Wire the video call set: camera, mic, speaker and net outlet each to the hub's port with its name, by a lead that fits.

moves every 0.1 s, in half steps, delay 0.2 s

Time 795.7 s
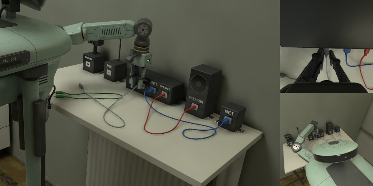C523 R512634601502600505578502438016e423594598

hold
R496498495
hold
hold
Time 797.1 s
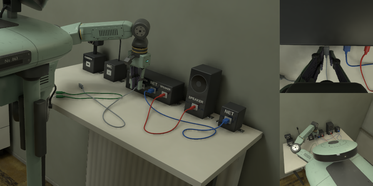C523 R512634600504600507578501437016e422594598

R507500508
R508500510
R508500510
hold
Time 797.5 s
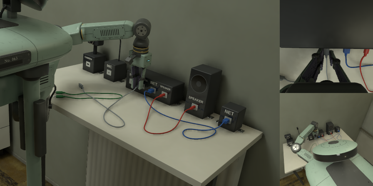C523 R513634601503600506578501437016e423594598

R507502508
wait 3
R503500503
R500500500501500497510
R499500498501500497505
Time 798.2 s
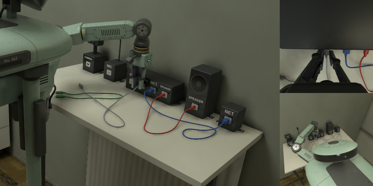C523 R513634601503600506578501437016e423594598

hold
hold
hold
R497500497
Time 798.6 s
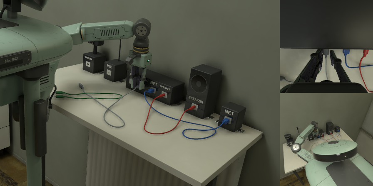C523 R513634601504600507578501437021e423594598

R493500492
hold
hold
hold
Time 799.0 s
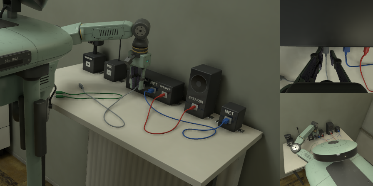C523 R512634600504600507578501437021e422594598

R500500500500500500479
hold
hold
hold
hold
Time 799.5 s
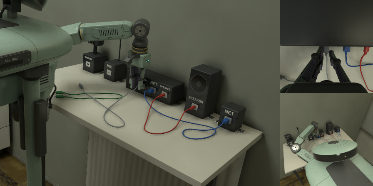C523 R512634600504600507578501437017e422594598

hold
hold
hold
hold
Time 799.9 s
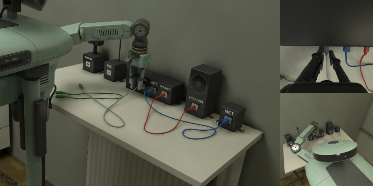C523 R512634600504600507578501437016e422594598

hold
R503500503
R506500506
R510500511
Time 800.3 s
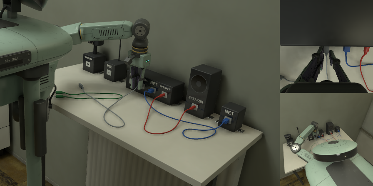C523 R512634600504600507578501437016e422594598

R513502515
R514502518
R517502520
hold
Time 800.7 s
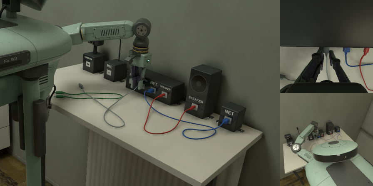C523 R513634601503600505578501437016e423595598

hold
R507502508
R500502500
R499500498
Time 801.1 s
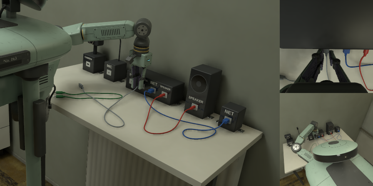C523 R513634601503600505578501437016e423595598

R499500496
hold
hold
R500500500
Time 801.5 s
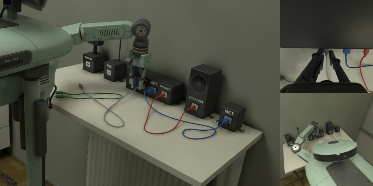C523 R513634601505600507578501437016e422594598

hold
hold
hold
R499500498500500500510
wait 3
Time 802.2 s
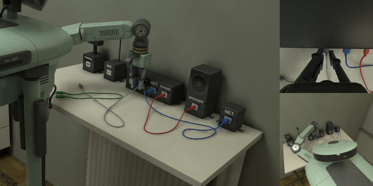C523 R513634601505600507578501437022e422594598

R498492501
R496476495
R484464490501494497496
R456460487504480492500
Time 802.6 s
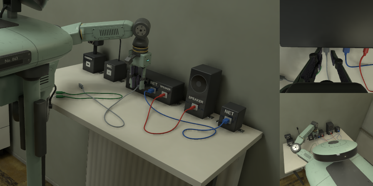C523 R512632600505600507578501437026e422593598

R432466484508464487500
R426480486512446477500
R430494487510434473500e400514482
R434500490507430470500e408526484
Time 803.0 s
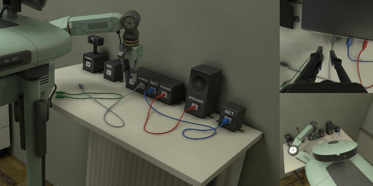C523 R500625597513598515591495459022e406589593

R434502490503428472500e411514472
R433500488496426476500
R433500488491426480500
R433502488487428481500
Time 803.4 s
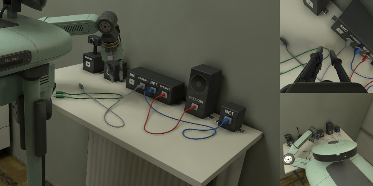C523 R486625595521594528596475511022e386592588

R431502489486426482500
R431502489486426483500
R433502488485426486500
R432502486484426489500e456502462
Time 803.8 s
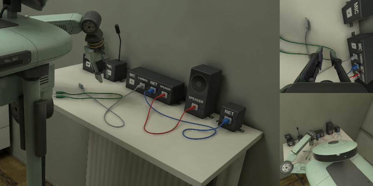C523 R471625592518594530572466561022e372591577

R432502486479426494500e469508475
R435504488475428500500e476496472
R435506488470430506500e485496480
R432510486468430511500e488502489
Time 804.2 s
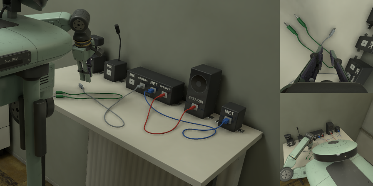C523 R456626589509597523526475593022e364591569

R432518486468438512500
R434526486475452513500
R443530487484470509500
R460530492491486505500e477508474
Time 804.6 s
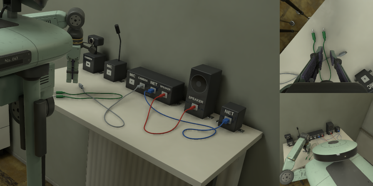C523 R442630586495600502483497598022e360591565

R476526497e484500476
R491516499e492496484
R497508499e498498494
Re498502501
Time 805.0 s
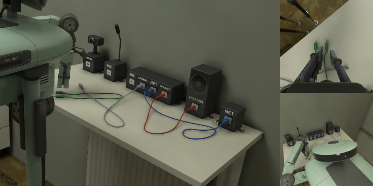C523 R436635585493600498476500597022e356592559

R498502501
hold
hold
hold
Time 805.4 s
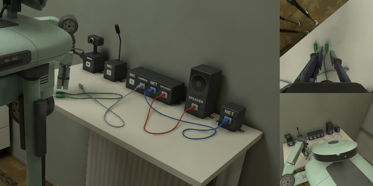C523 R435635585493600498477500597022e355592559

R503514501
R503528503
R501530502500502500500
R500526500
R499518498
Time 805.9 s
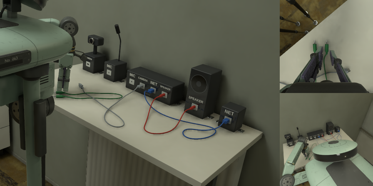C523 R436639586493600498477500597022e355594560

R500510500
hold
R500502500
R500504500500500500478
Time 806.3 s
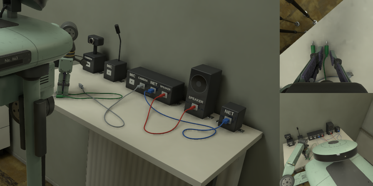C523 R435643585493600498477500597022e355595561

hold
hold
R499502503
hold
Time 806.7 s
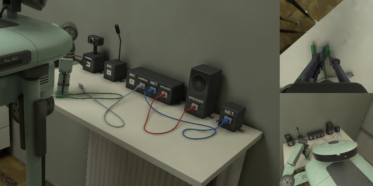C523 R436643585493600498478500597012e354596561

hold
hold
hold
hold
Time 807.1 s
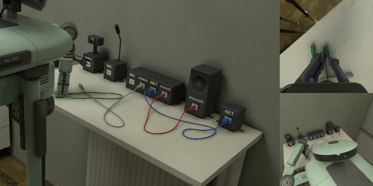C523 R435643585493600498478500597010e354596561

hold
R500482500
R501462504502504499500
R510444511508524498500
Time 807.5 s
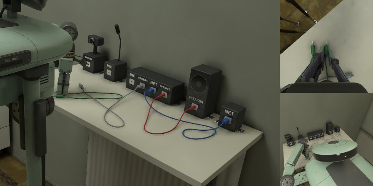C523 R435641586493600498477500597010e355595560

R518438522515544495500
R525450532521560493500
R528468535526570496500e505514515
R530480539527574500500e502504506
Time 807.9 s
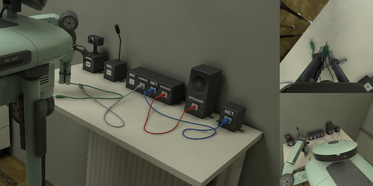C523 R439629590498599510507490599010e356596564

R530486541528576503500e503518516
R533492542526576508500e510528530
R535496541521576514500e513504519
R535498541516574518500e516494518
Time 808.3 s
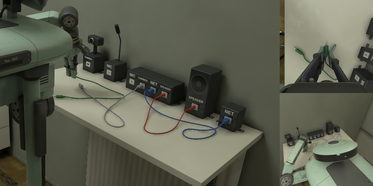C523 R445626599506596529559473576010e358599568

R533500542511578522500e523508532
R533502542503576522500
R533504542497576524500e540510544
R533506537494576525500e540486531
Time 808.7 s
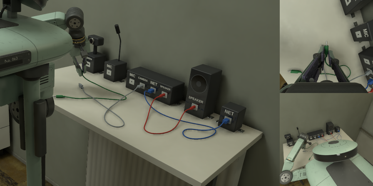C523 R453626608510595531594481529010e364600575

R533508537489576525500e547486535
R533510537485576520500e552504544
R531514538484574516500e550504538
R536520545485570513500e553494533
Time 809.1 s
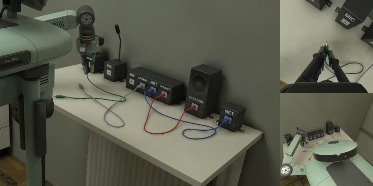C523 R460628616507598518597497474010e374599583

R538522546490556508500e553502533
R535522541495534504500
R525520530
R514512517
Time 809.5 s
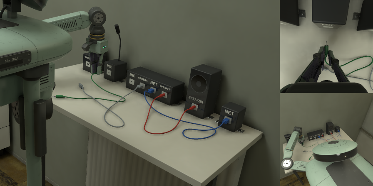C523 R468632626505600506579500438010e385600591

R507506508
R504504505500500500500
hold
hold
